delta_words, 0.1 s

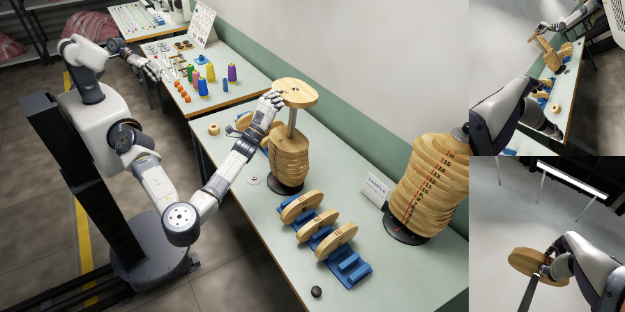R 126 525 835, 73 -2 68, -2 -100 0, 7, tips 17 32 125, 17 63 126, 7 45 63, -10 43 56, -22 41 51. L -459 664 1252, 30 94 -17, -82 34 46, 96, tips 15 12 123, 21 -106 124, 4 -106 125, -13 -107 122, -28 -104 102. Base. Camera 998, -4 69 72, 100 6 0

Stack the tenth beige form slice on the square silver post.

R left 1 down 13 tipaway 0 close 7t502522493i502479492m500500500r500500500l501500500 L right 0 B500500500
